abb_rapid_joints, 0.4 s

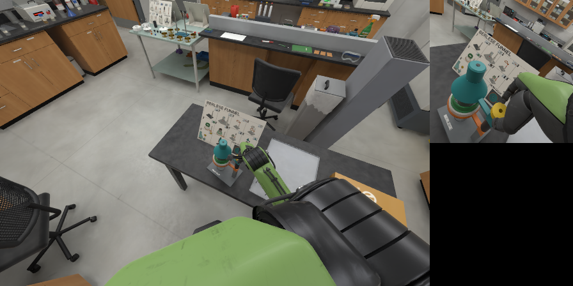R joints -15 21 130 -82 47, 392 -259 268, 7 10 -99, 84 -54 0, 17, tips 15 25 124, 16 69 125, 7 45 62, -11 43 56. Torso joints 906. Base. Camera 117 -26 890, 53 -20 -83, -35 -94 0
MoveAbsJ [-15.0,21.4,130.2,-82.0,46.9], vmax, fine, tool0;
g_MoveTo 16.6;
Set_thumb [15.3,25.3,124.2];
Set_index [16.2,68.5,125.2];
Set_middle [6.6,45.2,62.2];
Set_ring [-10.7,43.3,55.6];
Set_torso [906.3];
Set_base [0.0,0.0,0.0];

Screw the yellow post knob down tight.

MoveAbsJ [-16.4,22.1,130.7,-80.6,53.5], vmax, fine, tool0;
g_MoveTo 1.5;
Set_thumb [21.7,47.2,117.3];
Set_index [18.7,48.1,119.2];
Set_middle [6.6,45.3,62.1];
Set_ring [-10.8,43.4,55.7];
Set_base [0.1,0.0,0.0];
